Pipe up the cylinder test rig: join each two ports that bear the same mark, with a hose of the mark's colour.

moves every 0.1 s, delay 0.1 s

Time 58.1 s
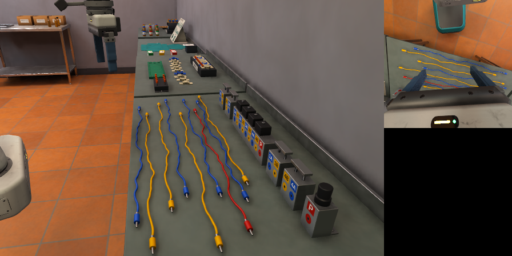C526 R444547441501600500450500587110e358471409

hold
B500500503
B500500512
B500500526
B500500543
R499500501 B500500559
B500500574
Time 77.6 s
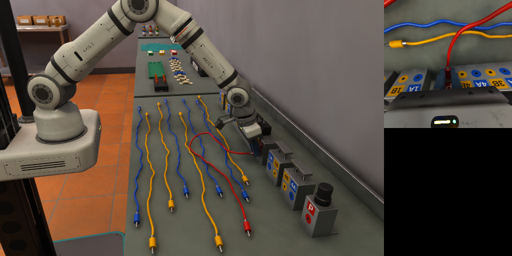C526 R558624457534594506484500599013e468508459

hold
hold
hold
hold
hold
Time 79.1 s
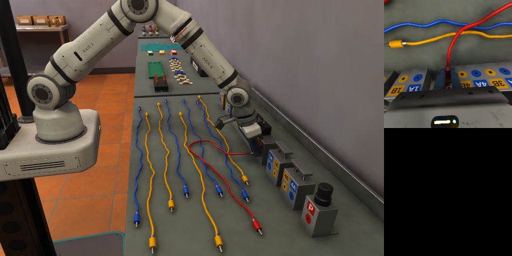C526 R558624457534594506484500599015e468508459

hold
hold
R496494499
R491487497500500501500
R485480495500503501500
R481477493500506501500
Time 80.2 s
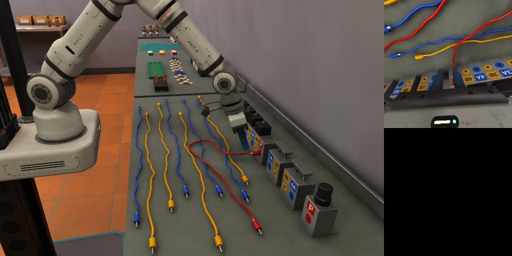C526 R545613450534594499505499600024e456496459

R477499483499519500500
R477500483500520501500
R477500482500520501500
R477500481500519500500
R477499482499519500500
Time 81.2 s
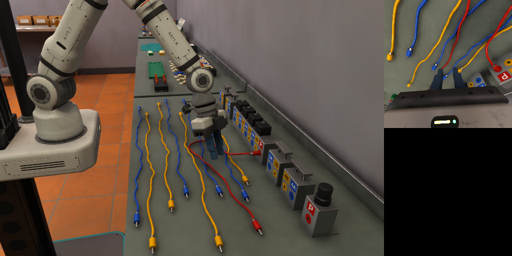C526 R522613432526594478567499574024e446488456

R477500483500520500500
R477501483500519501500
R477502483500519501500
R478504483500519500500
R479505484500518500500
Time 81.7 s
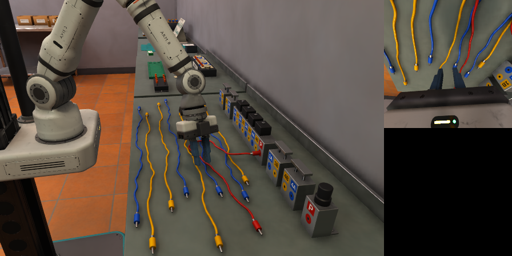C526 R510613423516594470588500547024e443486454

R481507486500516500500
R484508488499514500500
R487510490499512500500
R490511493500509500500
R493511495500506500500
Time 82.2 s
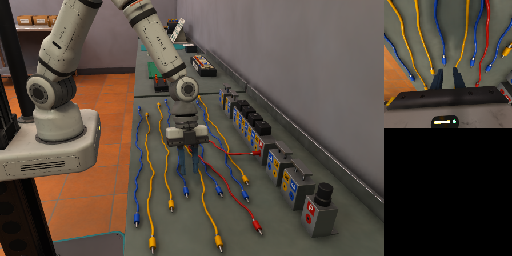C526 R501617416508594466598500521024e443487451

R495510496
R497506498
hold
hold
R500500500
hold
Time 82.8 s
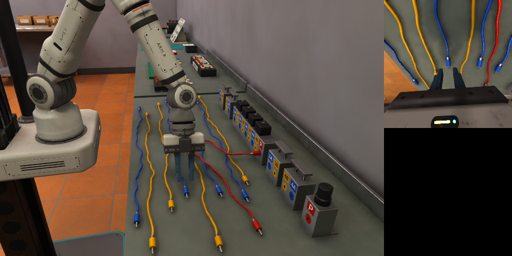C526 R498621414506594466599500516024e445489449

hold
R501508500
R502516499
R502520499
R501519500
R500515500
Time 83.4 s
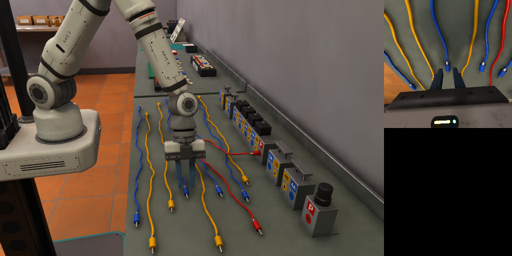C526 R499627414506594466599500515024e449492448

R500511500
R500506500
hold
hold
R500499500500500500476
hold
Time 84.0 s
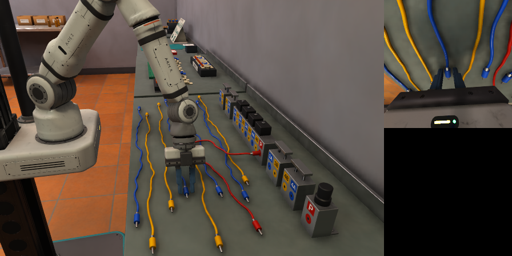C526 R499632414506594466599500516024e453495447

hold
hold
R500499500
R500492501
R501483503500498500500
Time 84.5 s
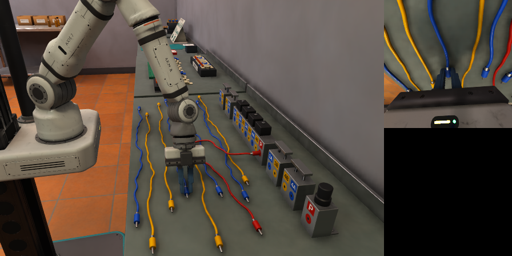C526 R499631414506594466599500516013e453495447

R501475505500493500500
R501470506500488501500
R502467506501484501500
R502467507501482500500
R503467509500481500500
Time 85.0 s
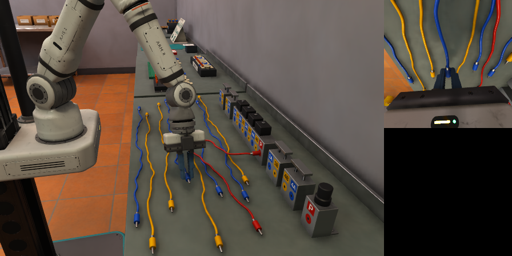C526 R500619417510594468595500530013e443487451

R503468511500480500500
R504469513500480500500
R504470514501480500500
R505471517501480500500
R505472520500480500500
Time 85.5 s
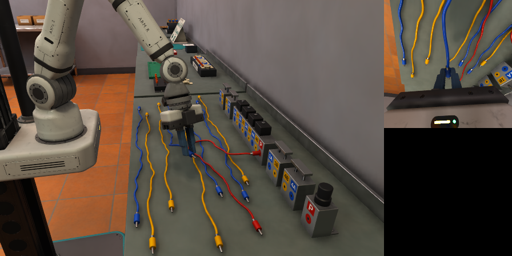C526 R501602422521594473579500561013e428479456

R506475523500480500500
R506477525500480500500
R507480527501480500500
R507482528501480500500
R508486530500480500500
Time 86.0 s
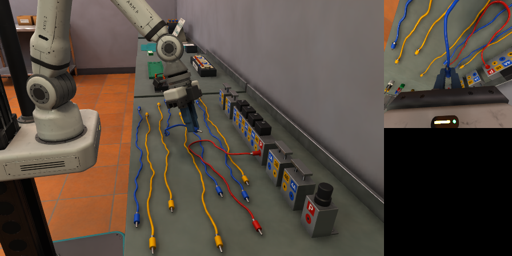C526 R504589434529594482553500585013e418475460

R508489531500480500500
R508491532500480500500
R507493533501480500500
R508495534501480500500
R508497534501480500500
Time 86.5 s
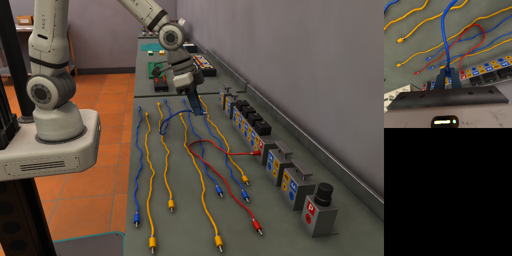C526 R508584451534594493520500598013e414474464

R508499533500480500500
R508501535500481500500
R511503543500486500500
R513506551500492500500
R515510554
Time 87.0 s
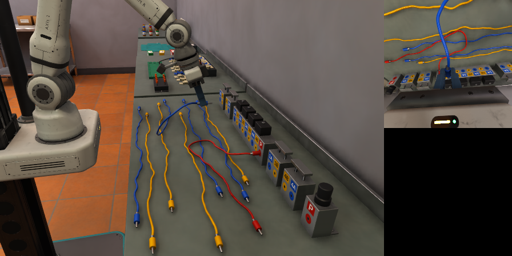C526 R513583469534594504487500599013e417474467

R516515553501499500500
R517522549
R517530544
R517539535500500500500
R517546527
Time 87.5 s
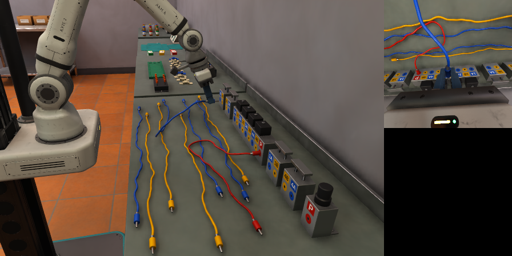C526 R521593496534594505484500599013e431480476

R519549520
R521547516
R523539512
R525531509
R524522506
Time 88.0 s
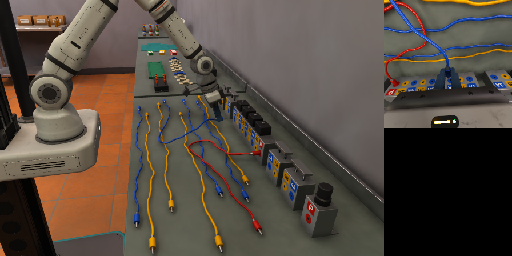C526 R531616507533594505484500599013e451493485

R521516503
R516508502
R512503501
R506500501
hold
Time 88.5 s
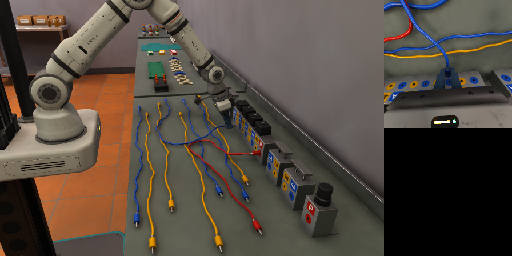C526 R541624509534594505484500599013e460502487

hold
hold
hold
hold
hold
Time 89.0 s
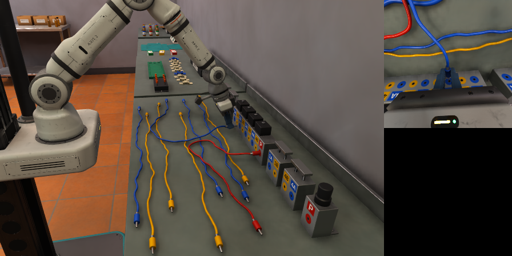C526 R542624509534594506484500599013e460502487

hold
R502499501
R505499502
R508500503
R510500502
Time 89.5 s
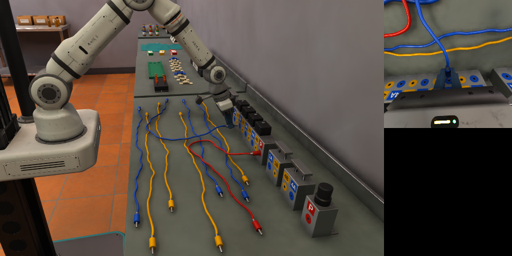C526 R542624509534594505484500599013e460502487

R511500502
R511499501
R512499502
R515499503
R516499503
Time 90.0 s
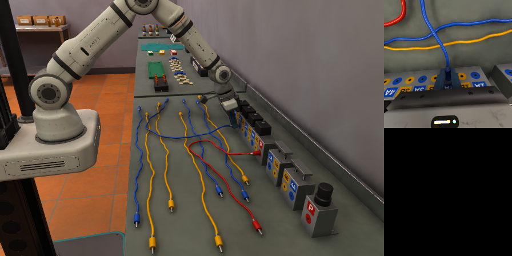C526 R547624510532594505484500599013e463505488

R519499503
R519499504
R517499503
R517499503
R516499503
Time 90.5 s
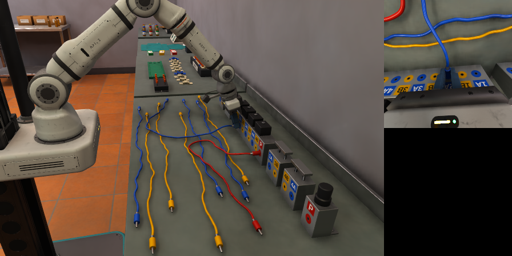C526 R548624510530595505484500599013e464507488

R510499502
R504499501
R499499501
R496498500
R495498500
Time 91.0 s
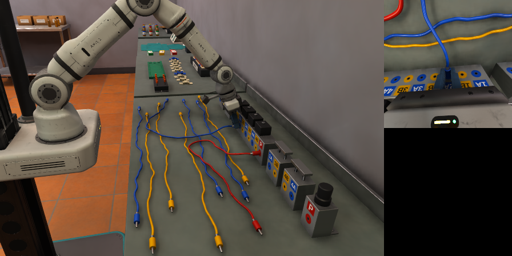C526 R548624510533594505484500599013e463506488

hold
hold
R499499500500500500500
hold
hold
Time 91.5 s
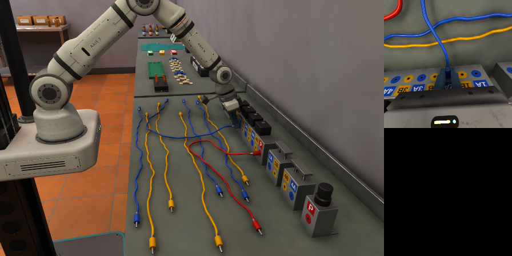C526 R548624510534594505484500599013e463505488

hold
R498499500500500500511
hold
hold
hold
hold
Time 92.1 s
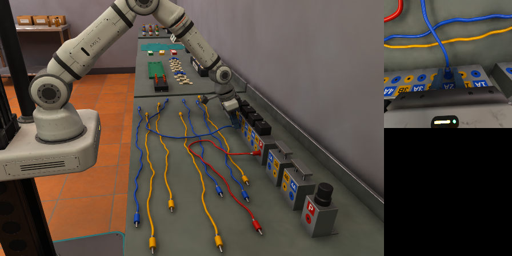C526 R548624510534594505484500599024e463505488

hold
R498496499
R493489499
R488480495500501500500
R485474485500504500500
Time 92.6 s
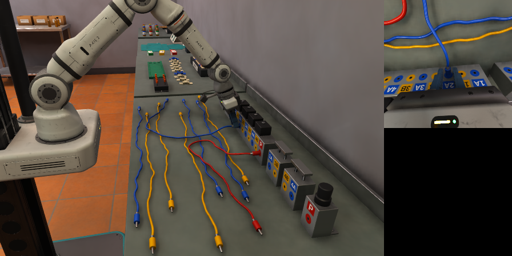C526 R546621510534594505485500599024e462504487

R484475471500508500500
R485483456500514500500
R487492446500518501500
R489497441500519501500
R490499440500519500500
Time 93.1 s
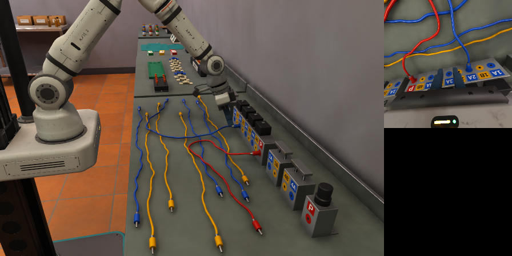C526 R539612490534594498506499600024e453494479

R490500440499519500500
R489500440499520500500
R489500440499520500500
R489499440500519500500
R489500440500519500500
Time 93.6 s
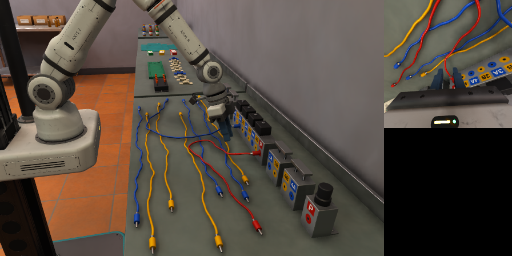C526 R534612459532594487540500592024e450491468

R490500440499519500500
R490500441499519500500
R490500441499519500500
R490500441500520500500
R490500441500520500500
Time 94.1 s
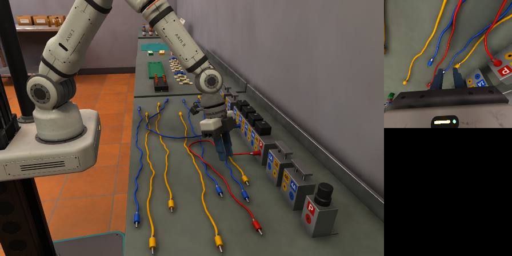C526 R528613428525594477568500573024e450491455

R490499441499519500500
R489499441499519501500
R490500441499519500500
R490501441500519500500
R490501442500518500500
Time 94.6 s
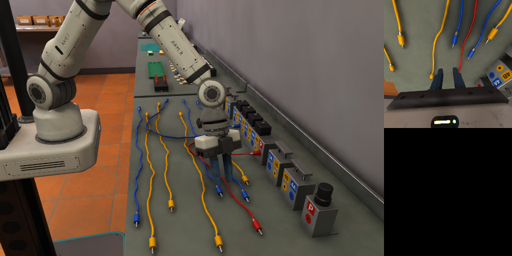C526 R523613397516594470589500546024e450494443

R490503446499517500500
R492507453499516500500
R493512462499513500500
R495516472500510500500
R497516481500507500500
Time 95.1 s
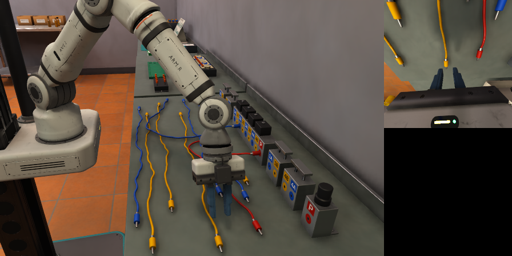C526 R519617373507594467598500520024e453502430

R498513489
R499509494499501500500
hold
R500501500
hold
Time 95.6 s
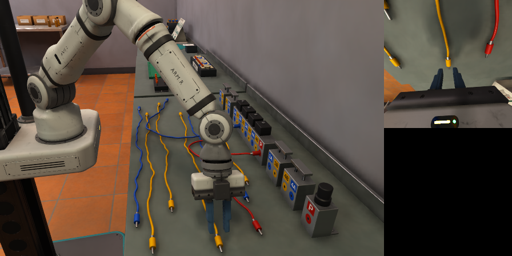C526 R519622368505594466599500515024e455507426

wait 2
R501507501
R502514501
R501519501
R501518500
R500515500
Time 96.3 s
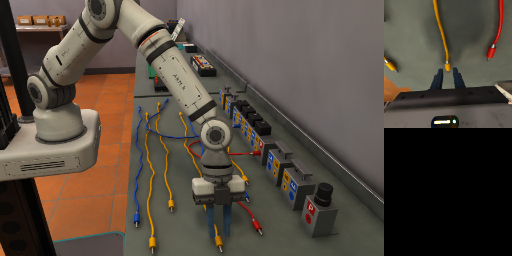C526 R519626369505594466599500515024e457509425

R500510500
R500505500
hold
R500500500
R500500500500500500476
hold
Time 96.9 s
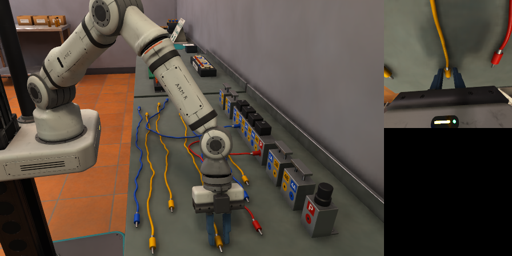C526 R519631369505594466599500515024e459512424

hold
hold
hold
hold
R499498501
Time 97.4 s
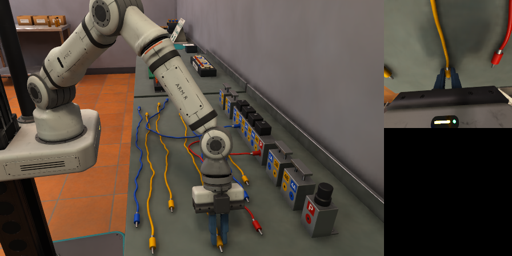C526 R519631369505594466599500515013e459512424

R499492503
R499484508
R497477518
R496474529
R495474541500498500500
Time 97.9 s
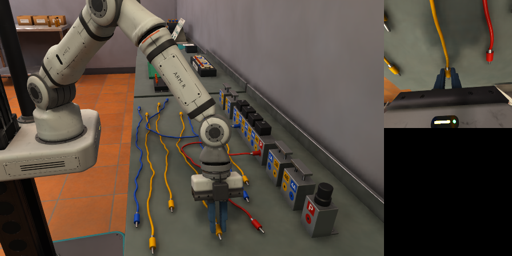C526 R518624374505594466599500515013e457507427

R495477548500496500500
R496477543501490501500
R499476534501484501500
R501474527501480500500
R501474525500480500500
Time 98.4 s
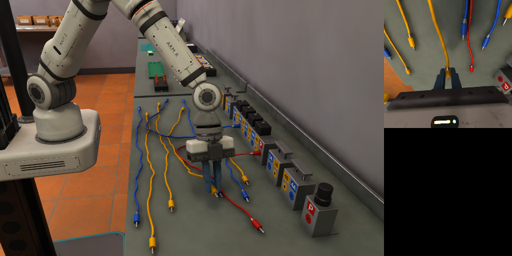C526 R517612394511594468595500532013e449494440

R501473523500480500500
R502473522501480500500
R502472522501480500500
R502472522501480500500
R502473524500480500500
